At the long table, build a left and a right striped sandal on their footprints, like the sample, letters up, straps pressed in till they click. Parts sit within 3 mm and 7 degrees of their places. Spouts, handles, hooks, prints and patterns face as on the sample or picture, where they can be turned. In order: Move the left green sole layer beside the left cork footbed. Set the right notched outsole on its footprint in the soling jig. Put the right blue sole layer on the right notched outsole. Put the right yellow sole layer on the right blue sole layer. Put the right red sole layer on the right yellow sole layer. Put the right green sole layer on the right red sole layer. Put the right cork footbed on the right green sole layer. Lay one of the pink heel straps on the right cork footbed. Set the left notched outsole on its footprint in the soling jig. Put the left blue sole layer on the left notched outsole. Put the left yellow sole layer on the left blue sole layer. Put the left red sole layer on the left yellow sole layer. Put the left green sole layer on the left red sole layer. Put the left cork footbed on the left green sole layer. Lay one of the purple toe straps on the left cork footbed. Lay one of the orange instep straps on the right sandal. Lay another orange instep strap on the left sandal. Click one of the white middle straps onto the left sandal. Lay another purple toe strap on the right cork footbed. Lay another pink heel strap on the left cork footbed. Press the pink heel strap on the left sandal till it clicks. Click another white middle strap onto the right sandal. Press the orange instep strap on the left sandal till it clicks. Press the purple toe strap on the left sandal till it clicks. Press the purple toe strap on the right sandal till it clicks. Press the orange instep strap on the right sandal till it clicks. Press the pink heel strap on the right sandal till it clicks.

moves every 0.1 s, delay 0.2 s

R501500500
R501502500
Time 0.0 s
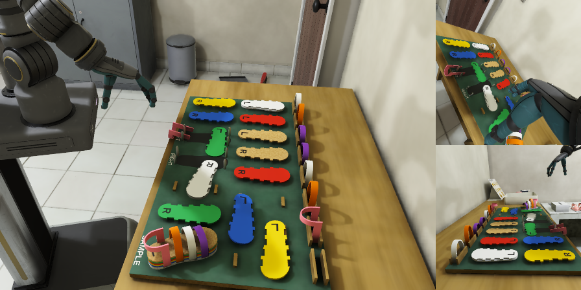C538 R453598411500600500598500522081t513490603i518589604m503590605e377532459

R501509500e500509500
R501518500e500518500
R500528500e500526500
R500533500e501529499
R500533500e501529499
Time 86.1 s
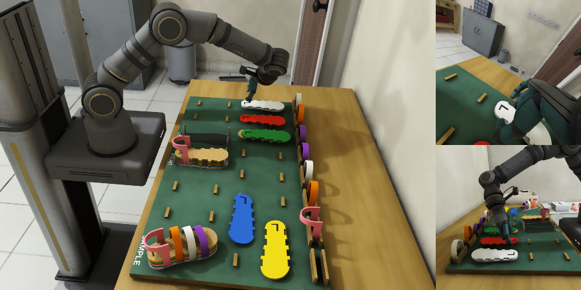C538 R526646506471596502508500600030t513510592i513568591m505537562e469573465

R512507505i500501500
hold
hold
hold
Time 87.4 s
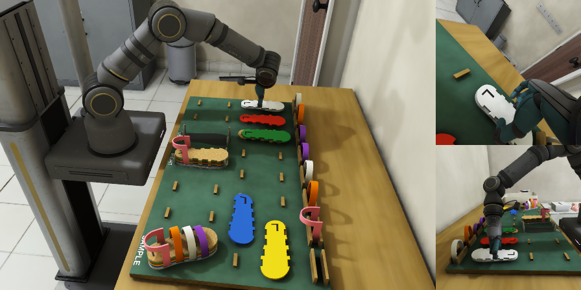C538 R536655510500600500508500600029t513511591i513568592m505537562e469573468

hold
hold
Rt500503500i500497500
Rt501510500i501492500
Rt502513499i502488500
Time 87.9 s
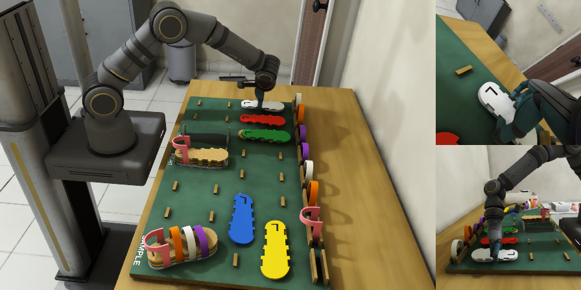C538 R535657510500600500508500600029t513511591i513568592m505537562e469573468

Ri501489500
Rt500499499i500499499
Rt499500498i500497497m500500498
Rm500500497
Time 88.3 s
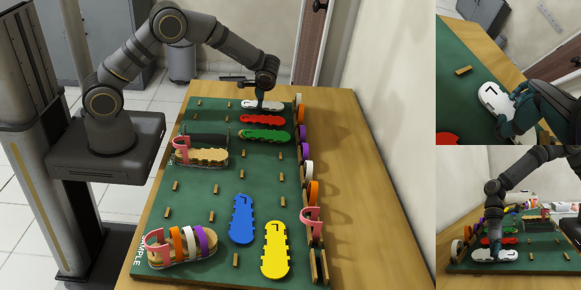C538 R535657510500600500508500600021t514516592i514563593m505537562e469573468

R500498499t500503499i501496499
R500495499m500500497
R500489499t501504499
R499483498i500495499m500500497
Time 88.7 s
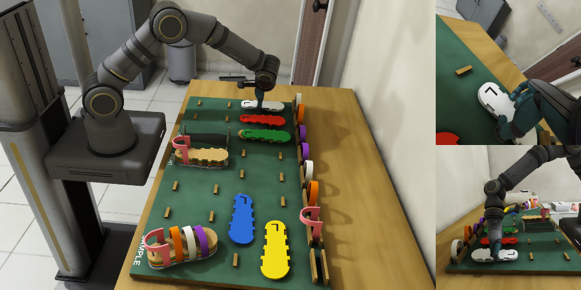C538 R535657510500600500508500600022t513515590i514562591m505537559e469573468

R494478494
R488476488
R480477479500500501500m500500498
R473481472
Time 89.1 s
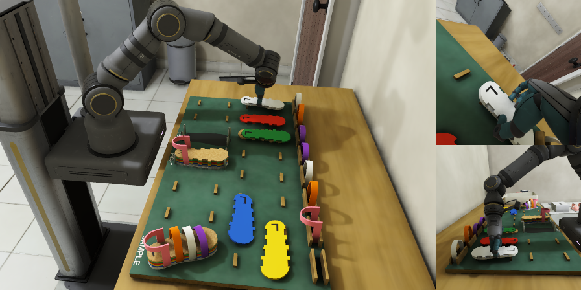C538 R535653510500600500508500600021t514516591i514562592m505537557e468571467

R465487464
R459493458501500501500
R454496453501500502500
R451498450
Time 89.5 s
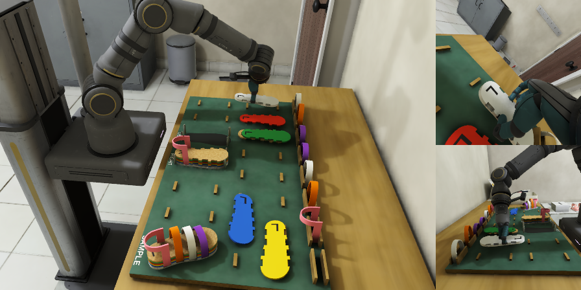C538 R528647503500600500509500600021t514516591i514562592m505537555e460565463

R449499448500500502500
R448500448
R448500447500500502500
R449501448
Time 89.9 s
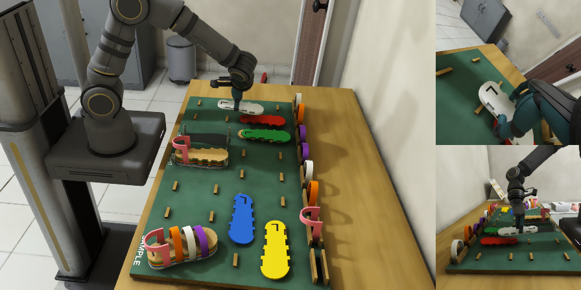C538 R513646488499600501509499600021t514516591i514562592m505537555e449558458

R454502453500500502500
R459504459
R470506469
R479507479
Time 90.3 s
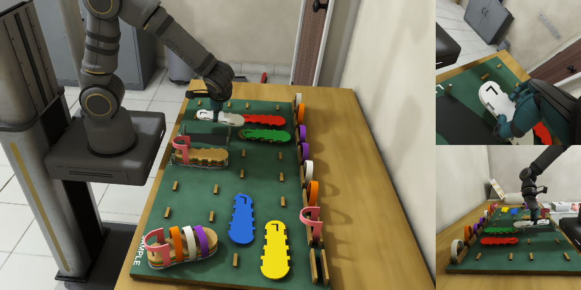C538 R496646471498600501509499600021t514516591i514562592m505537555e435553453

R489506488
hold
hold
hold
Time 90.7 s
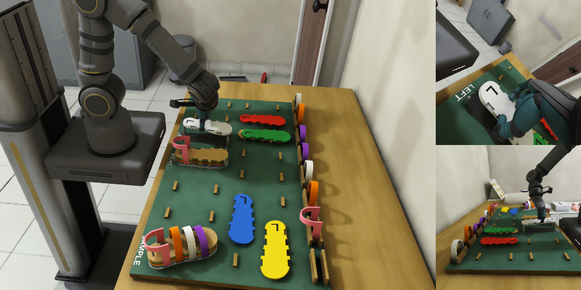C538 R490648464497600501509499600021t514516591i514562592m505537555e432553452

hold
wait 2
R500501500499499495500
R499503500499498490500
R499507500499498489500
